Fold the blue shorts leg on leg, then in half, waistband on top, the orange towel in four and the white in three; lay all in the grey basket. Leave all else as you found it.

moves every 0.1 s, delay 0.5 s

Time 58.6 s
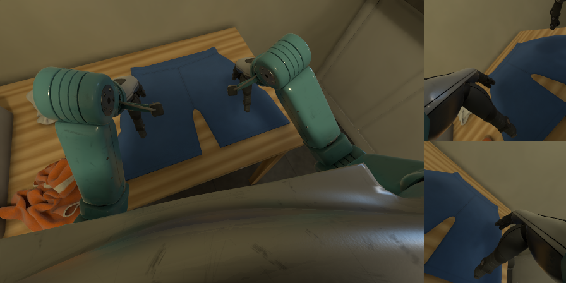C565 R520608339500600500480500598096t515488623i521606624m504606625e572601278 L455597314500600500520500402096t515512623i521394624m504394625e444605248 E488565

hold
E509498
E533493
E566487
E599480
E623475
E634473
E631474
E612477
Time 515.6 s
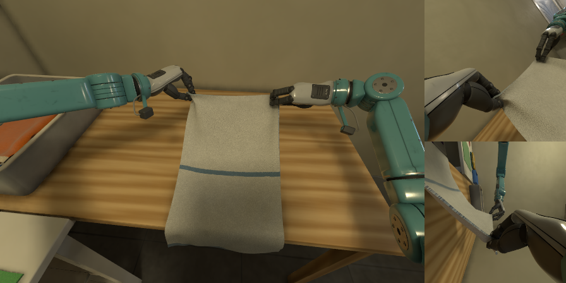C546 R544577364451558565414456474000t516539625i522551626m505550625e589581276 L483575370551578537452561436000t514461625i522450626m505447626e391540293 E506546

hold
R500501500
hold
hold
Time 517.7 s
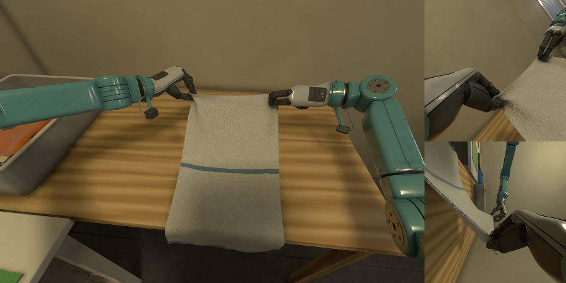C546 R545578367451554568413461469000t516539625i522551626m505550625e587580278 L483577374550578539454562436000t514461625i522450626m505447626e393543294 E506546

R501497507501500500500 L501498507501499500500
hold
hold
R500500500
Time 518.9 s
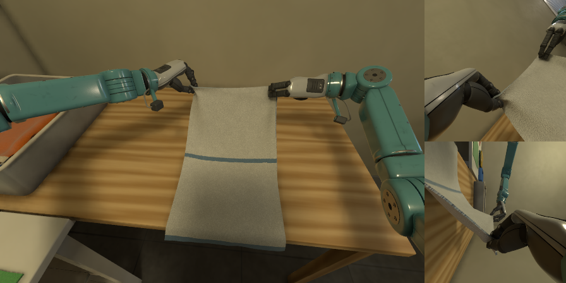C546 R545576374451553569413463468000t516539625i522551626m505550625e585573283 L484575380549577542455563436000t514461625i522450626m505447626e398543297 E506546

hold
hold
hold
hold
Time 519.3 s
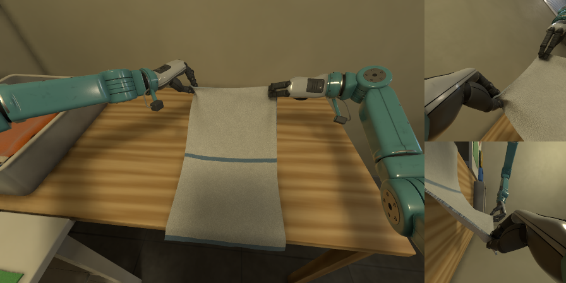C546 R545576374451553569413463468000t516539625i522551626m505550625e585573283 L484575380549577542455563436000t514461625i522450626m505447626e397543297 E506546

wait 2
L500500500
R500504499501498498500 L500504499
R501508498502497497500 L500509498501499500500
R500512497503497497500 L499513497
R500515495503497498500 L498515495501499500500
R500516493502496498500 L498516494
R500516493502496497500 L498517493501499500500
R500515493503497497500 L499516492
R500515491503496497500 L499516491501499500500
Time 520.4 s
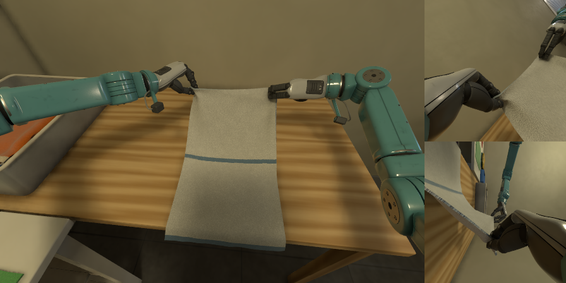C546 R545577373451553569413465465000t516539625i522551626m505550625e585573283 L484577380548577542456563436000t514461625i522450626m505447626e397545297 E506546

R500513490504494495500 L499514490501498500500e496516492
R499511489506492494500 L498513488502497500500
R499511487507491493500 L498511486503497500500
R499511484507491493500 L498511484503497500500
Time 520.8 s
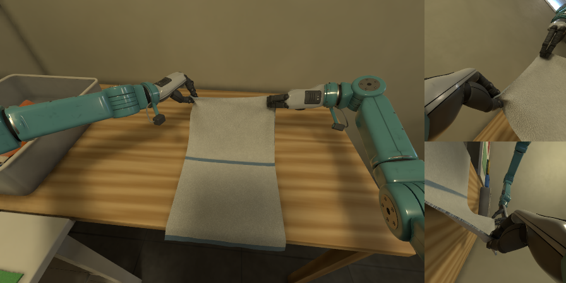C546 R545584371449552569414469460000t516539625i522551626m505550625e585575282 L483583378548576544457564437000t514461625i522450626m505447626e396553294 E506546

R499510483507491493500 L498510483503497500500
R499510482507491493500 L498511481503497500500
R499510482506491493500 L498511481503497500500
R498510482506491493500 L498512481502497499500
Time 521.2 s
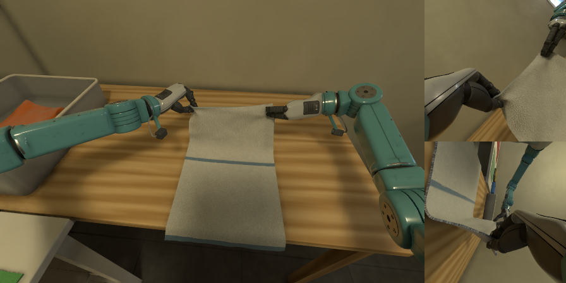C546 R545589367447551568416478451000t516539625i522551626m505550625e585578280 L483589374546575547458565437000t514461625i522450626m505447626e394561291 E506546

R499511481507491493500 L498513480502497500500
R499512480507492493500 L498514479503497500500
R498513479506492494500 L498514478503496500500e497517483
R498514478505492494500 L498515477503496500500e497516483
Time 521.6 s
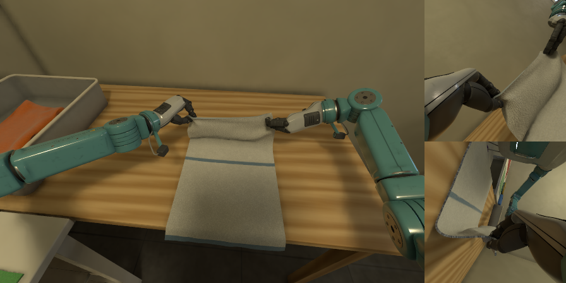C546 R544594360443550566421492439000t516539625i522551626m505550625e587581277 L482594367544573552461568438000t514461625i522450626m505447627e392570285 E506546

R498514478506492494500 L498514478503496500500
R499513480506492494500 L499513479503496500500
R499510483506492494500 L499511482503496501500
R499508487505492494500e507499494 L499509486503496501500
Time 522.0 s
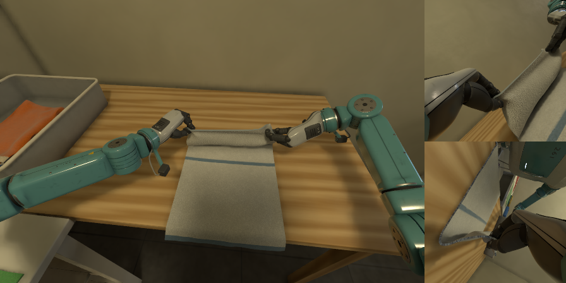C546 R543599352440549564430506429000t516539625i522551626m505550625e590585272 L481599358542571557464570439000t514461625i522450626m505447627e390578278 E506546

R500505493503495496500 L499505493
L500502498
R500500500
hold
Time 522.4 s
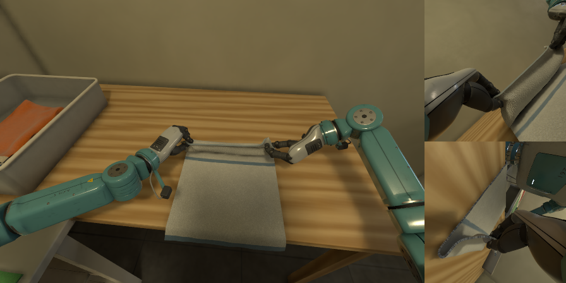C546 R542604343438549561439518423000t516539625i522551626m505550625e593589266 L480604349538568562468573440000t514461625i522450626m505447627e389585270 E506546

hold
R500504497501499499500 L500503495499499500500
R499508493502497498500 L499507491498499501500
R499511490502497497500 L499510488497499502500
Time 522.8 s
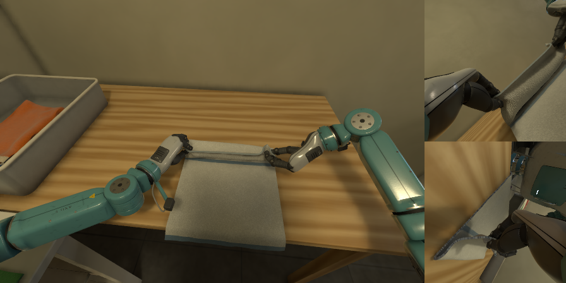C546 R542606339436550559446526420000t516539625i522551626m505550625e595589265 L480607346535567565469574441000t514461625i522450626m505447627e390588267 E506546

R500511489502497497500 L498511487497499502500
R500512489503497498500 L499511488497499502500
R499511491503497498500 L499511489498498502500
R499510492 L499509491498499502500
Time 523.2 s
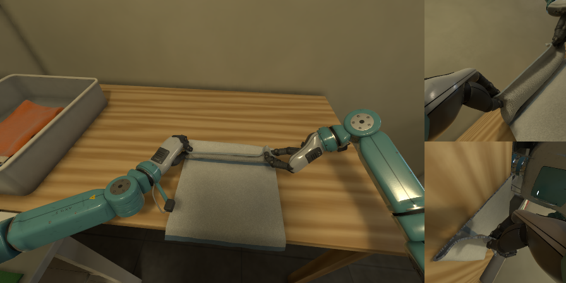C546 R542608338436550558448527419000t516539625i522551626m505550625e595590264 L480609344534568565469573439000t514461625i522450626m505447627e390588266 E506546

R500508494 L499508493
R500508495 L500508494498500501500
R500507496 L500508495
R500506497 L500505496499500500500
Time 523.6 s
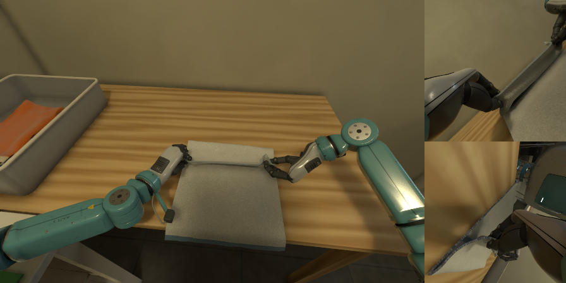C546 R541612334435550557452532418000t516539625i522551626m505550625e596592261 L479613339531571563468570436000t514461625i522450626m505447627e389589264 E506546

R500504497 L499504497499500500500
R500503498
hold
hold
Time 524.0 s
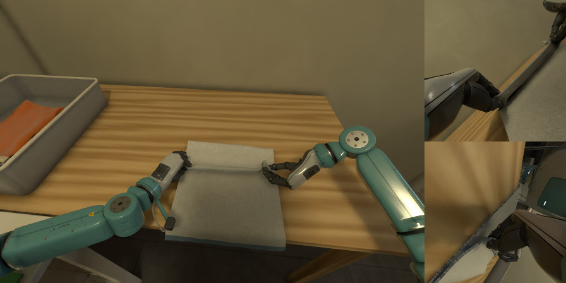C546 R541616331435550557453533418000t516539625i522551626m505550625e596593258 L479616336530573561468568434000t514461625i522450626m505447627e389590262 E506546

hold
Rt503527488i497482492m500493496 Lt504473487i497517492m500509494
Rt501509495i499498498m499506499 Lt502491495i498501498m499496498
R500500500t500486499i499517500m499516500 L500499500t501513499i500482500m499486499
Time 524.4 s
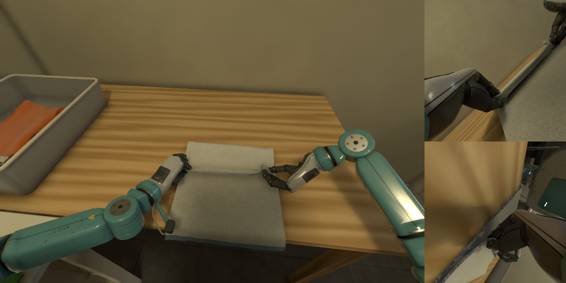C546 R541617330435550557453533418000t516539625i522551626m505550625e597594257 L479618335530574560468567434000t514461625i522450626m505447627e389590261 E506546

Rt500478500i499522500m500521501 Lt501521500i500477500m500482500e498496504
Rt501476500i499521499m500518500 Lt502524501i500477500m500484500
Rt500486500i500513499m500513500 L500500500t501515500i499487499m500488500
Rt500496500m500506500 Lt500512500i500495500m500494500
Ri500502500 Lt500512500
Lt500512501i500501500
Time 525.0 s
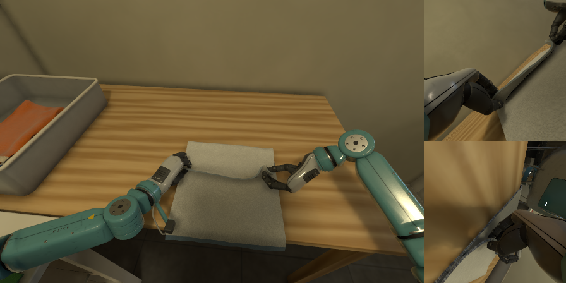C546 R541617330435550557453533418008t515536624i522558626m504559625e597594256 L479618335529574560468567433009t514465624i521442625m504439625e389590261 E506546

Lt500513501i500501500
Lt500513502
R500499499 L499503499t500514502
R500498499 L499502498t500514502
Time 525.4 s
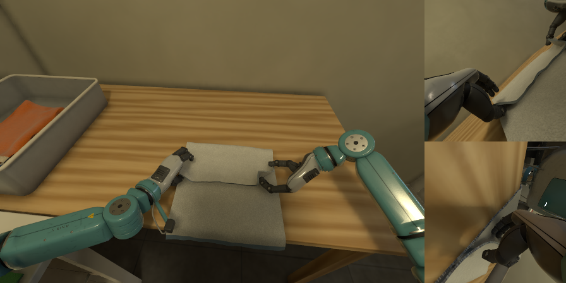C546 R541617330435550557453533418043t515517624i521575625m504575625e597594257 L479617335530574561468568434037t515476623i521424626m504425625e389589262 E506546

R501498498 L499502497t500515501
R501498497 L499502496
R501498495 L498502495
R502498494 L498502493t499513501
R504498492 L498502491
R505498490 L497501490
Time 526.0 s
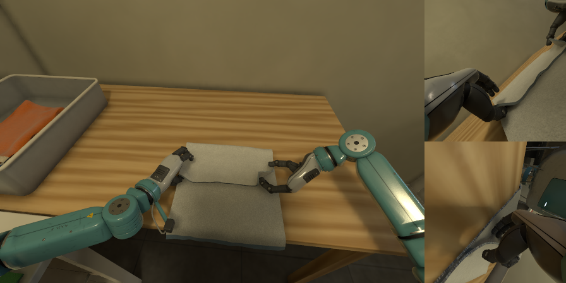C546 R541617330435550557453533418042t515518625i521575625m504575625e597594256 L478616335530574561468568434040t516479624i521425625m504425625e389589262 E506546

R505497489 L497501489
R505497490 L497500490t500509500
R505496491 L497499491t500508500
R506494492499501500500 L497497493499500501500t500506500
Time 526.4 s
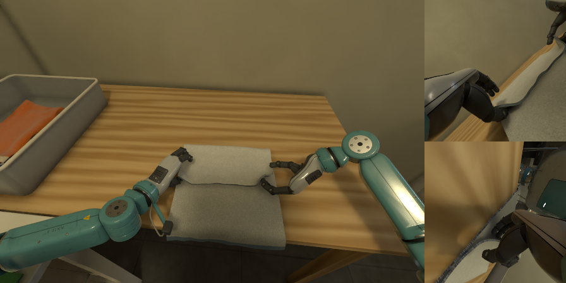C546 R542616328435550557453533418042t515518625i521575625m504575625e598594255 L478616333530574561468567434043t516483624i521425625m504425625e388589261 E506546

R506491493496502501500 L497493494498500501500t500504500
R506487495495504502500 L498489496497499501500t500501499
R506484496494505502500 L499486497497499501500t500496499
R505484495494505502500 L499485498497499502500t500492499
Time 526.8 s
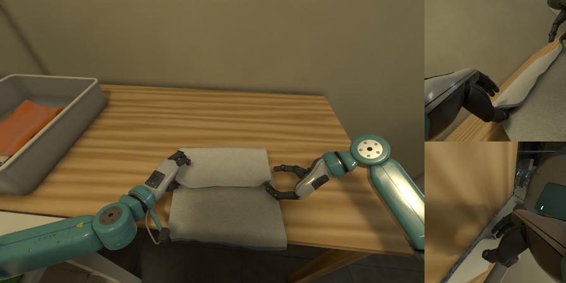C546 R544615324435550557453533418042t515518625i521575625m504575625e601594251 L477615329530574560468567433046t515486625i521425625m504425625e386588259 E506546

R504486496494505502500 L498486499497499502500t500493500
R503490498496504502500 L499490500t500495500
L500495500499500500500
L500499500
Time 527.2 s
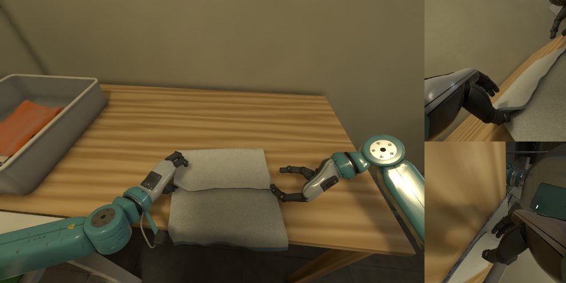C546 R546611321436552557450529418042t515518625i521575625m504575625e603593248 L476612327528576559467565432051t515491625i521425625m504425625e384586259 E506546

Lt500499500
hold
L500500500
R500499500498503501500 L499500499
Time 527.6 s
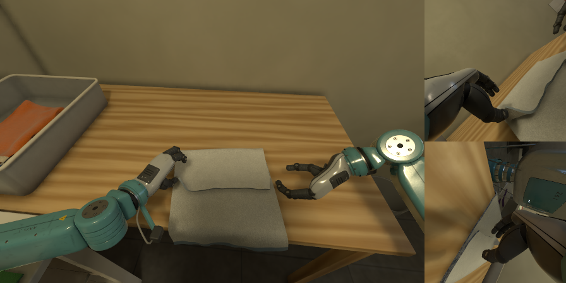C546 R548605319439555557444521420042t515518625i521575625m504575625e605592248 L475607326526579556467562429043t515483624i521425625m504425625e383583262 E506546

R499497502495510502500 L498499497499499501500
R498495503493514503500 L497498496
R498495503492516504500 L497498495498499501500
R498495504492516504500 L496498495
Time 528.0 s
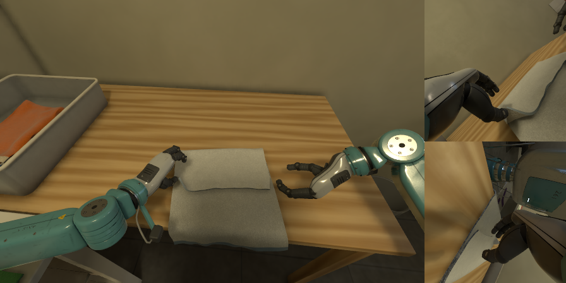C546 R548605319439554557443520420042t515518625i521575625m504575625e605592248 L475606326526579556467561429042t515482624i521425625m504425625e383583262 E506546

R498494505492516504500 L495497496498499500500
R497493506492516504500 L496497496498499500500
R497493507492516504500 L496497497498499501500
R497493507492516504500 L497496499498498501500
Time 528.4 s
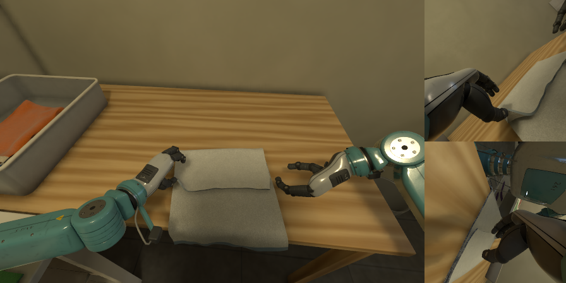C546 R548604320444556561434514426042t515518625i521575625m504575625e606593246 L474606325525580555467561428042t515482624i521425625m504425625e383583262 E506546

R497493507492516504500 L498495501497498501500
R497493508492516504500 L498494503496498502500
R497493509492516504500 L498493504495498502500
R497494509492516503500 L499492505495497502500
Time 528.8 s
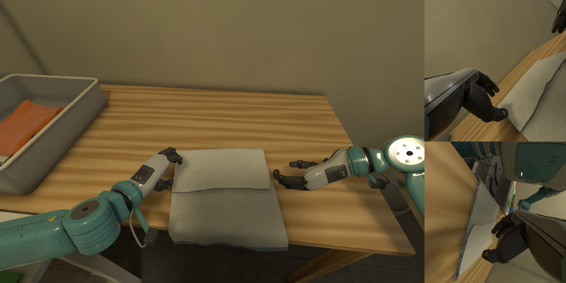C546 R548602322456561566418502443042t515518625i521575625m504575625e605594244 L472605323524581553467558425042t515482624i521425625m504425625e381581261 E506546

R497494509492516503500 L499490506495497502500
R497494509492516504500 L499490507495498502500e504493515
R497495510492516504500 L499490507495498501500
R496496510493516504500 L499491508495497502500
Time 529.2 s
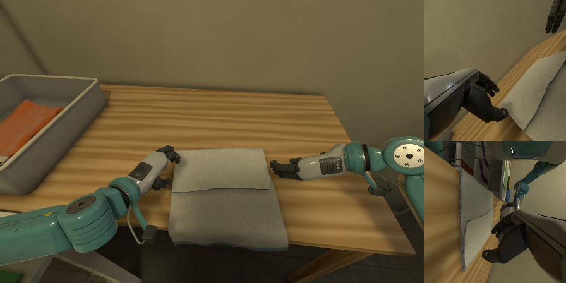C546 R547599325468567567407491465042t515518625i521575625m504575625e605595244 L471603323521584550468554422042t515482624i521425625m504425625e381580263 E506546

R496496510493516504500 L499490508495497502500
R497496509492516504500 L500491508496498502500
R497497509492515504500 L500492509496498501500
R496499510492515504500 L500494509495498501500
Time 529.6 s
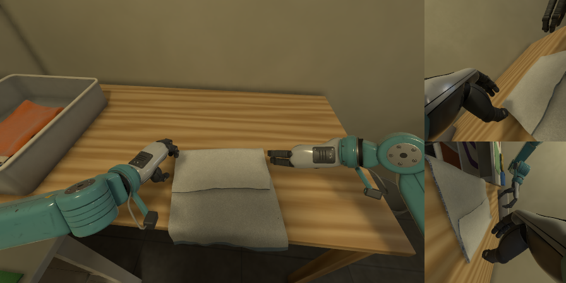C546 R546597329480574565402484489042t515518625i521575625m504575625e603595246 L470599325517588545470548417042t515482624i521425625m504425625e383578268 E506546

R496500510492516503500 L501496509495498502500
R497500511492516503500 L501498509495497502500
R496501511492516504500 L501500510495497501500
R496502512492516504500 L502501511494497501500
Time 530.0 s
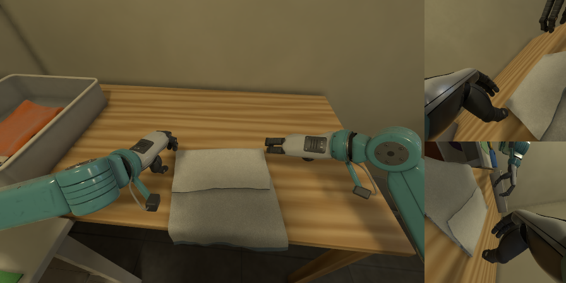C546 R545595333491580559403478514042t515518625i521575625m504575625e600596249 L470595328513591539472541413042t515482624i521425625m504425625e386576274 E506546

R495502513492516504500 L502502512494497501500
R495503513492516504500e479502514 L502503513494497501500
R495503513492516503500 L503503514494497501500
R495503514492516503500 L503504514494497501500
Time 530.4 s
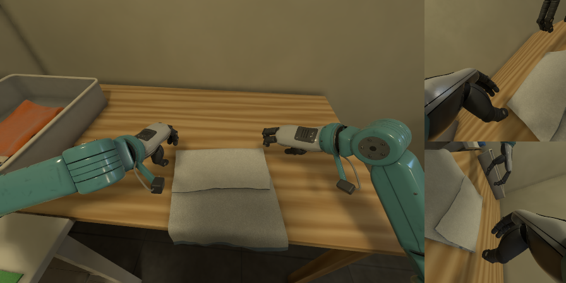C546 R544595337499586550411477538042t515518625i521575625m504575625e595597254 L470594332509594532474534410042t515482624i521425625m504425625e389575279 E506546

R495503514493516504500 L503504515494497501500
R495504513493516504500 L504505515494497501500
R495505513492516503500 L504505516495497501500
R496505513492516503500 L503506516495496501500
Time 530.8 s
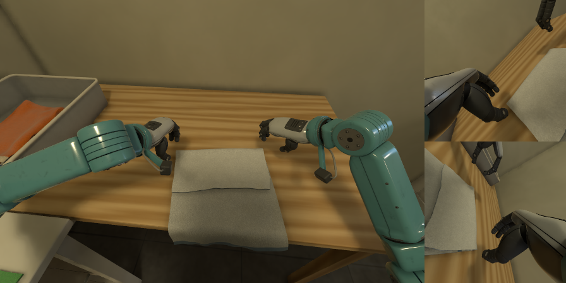C546 R542596342504592539424477561042t515518625i521575625m504575625e587598259 L471595337507597524478525406042t515482624i521425625m504425625e394575283 E506546

R496504513492516504500e490490514 L503506515494496501500
R496504512492516504500e497487515 L503506515494497501500
R496504511492516503500e499486515 L503506514495497501500
R496504510492515503500e498487514 L503506513495497501500
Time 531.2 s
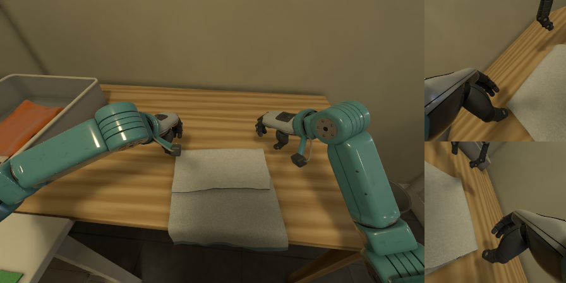C546 R540598348507596525444483581042t515518625i521575625m504575625e577597267 L472597343504599515482515403042t515482624i521425625m504425625e401575289 E506546

R497504510493515504500e497486514 L503505512494497501500
R498504509493516504500e497486513 L503505510494497501500
R499503507492516504500e497485513 L503504509494497501500
R499501505494512503500e498488510 L501503506496498501500
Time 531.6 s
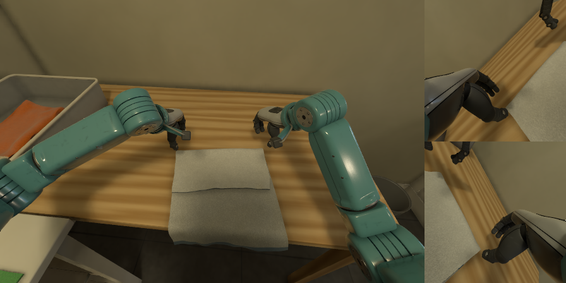C546 R539600352506599513463490592042t515518625i521575625m504575625e575593271 L473599349502600507486507401042t515482624i521425625m504425625e405575292 E506546

R499501502497506501500 L501501502498499501500
L500500500
L500500500
hold
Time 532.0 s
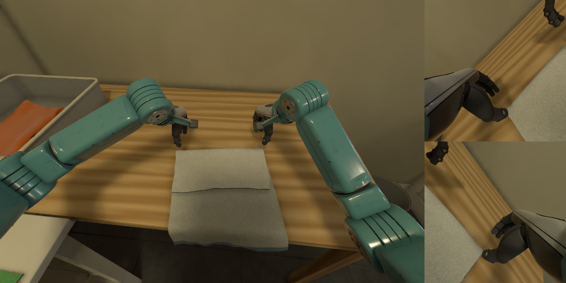C546 R537602356503600501485500599042t515518625i521575625m504575625e574587277 L475601353500600499491499400042t515482624i521425625m504425625e411574295 E506546

R500503500500500500500 L500503500
R500508500500501500500e504501498 L500508499500499500500
R499514500e507500498 L499514499500498500500
R499517499499501500500e507502497 L500517499499498500500
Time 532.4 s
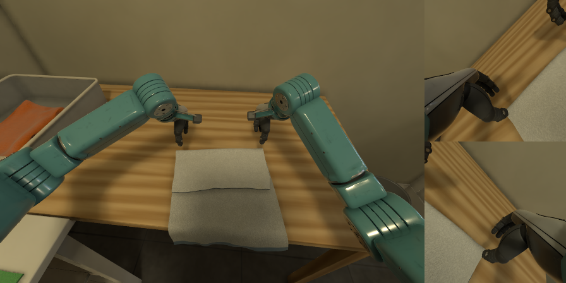C546 R537602357500600495497505600042t515518625i521575625m504575625e573584280 L475602355499600494493494400042t515482624i521425625m504425625e413573296 E506546

R499518499 L500519499499498500500
R499519499499501500500 L499519499e498505496
R499517500500502500500 L499518499500498500500
R499515499 L499516499
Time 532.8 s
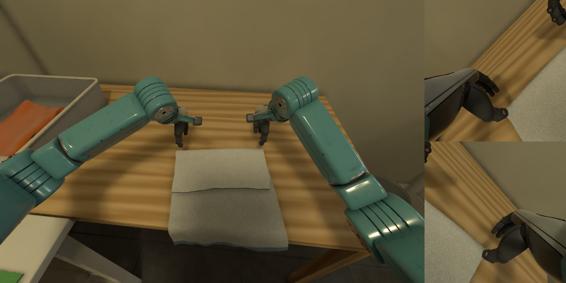C546 R537605357500600495497505600042t515518625i521575625m504575625e573585280 L475605355499600494494494400042t515482624i521425625m504425625e413574296 E506546

R500513500500501500500 L500513499499499500500
R500511500 L500510500
R500509500 L500508500
R500507500 L500507500
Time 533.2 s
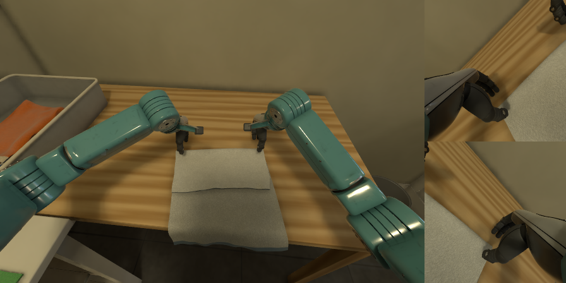C546 R536612357500600493499507600042t515518625i521575625m504575625e575586278 L475612354499600494496494400042t515482624i521425625m504425625e413576294 E506546

R500505500 L501506500
R500504500 L501504500
R500503500 L500502500
hold
